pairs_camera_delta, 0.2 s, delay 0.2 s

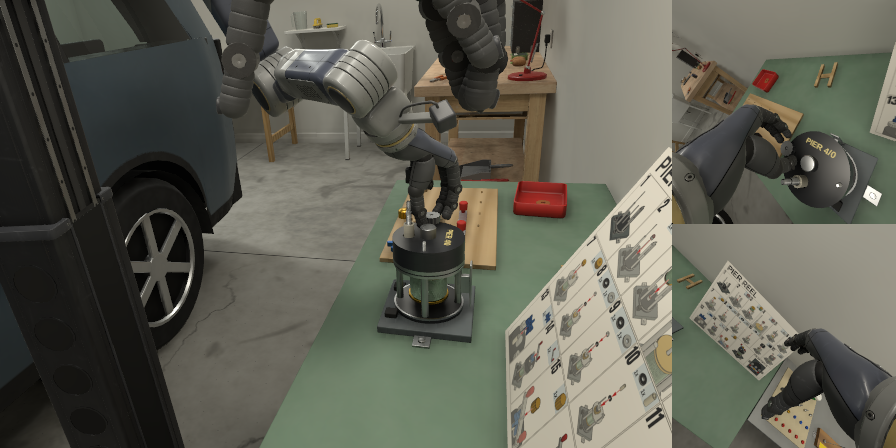R 6 -69 246, 8 91 42, 99 -4 -11, 96, tips 15 -12 123, 21 106 124, 4 106 125, -13 107 122, -28 104 102. L 141 -15 719, 8 91 41, -76 32 -57, 28, tips 15 -25 125, 24 -68 125, 6 -68 126, -10 -40 64, -22 -40 58. Base. Camera 1288, -8 -91 -42

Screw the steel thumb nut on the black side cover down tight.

R: position x=-1 y=+0 z=+0 rotation rx=+0.0 ry=+0.0 rz=-0.1 | L: position x=-2 y=-1 z=-2 rotation rx=-0.5 ry=-10.5 rz=-5.0 grip=-1 thumb thumb_x=+1 thumb_y=-1 thumb_z=+0 index index_x=-1 index_y=+0 index_z=+0 middle middle_x=+0 middle_y=+1 middle_z=+0 ring ring_x=+0 ring_y=+0 ring_z=+2 little little_x=+0 little_y=+0 little_z=+1 | base forward=+0 left=+0 turn_left=+0.0
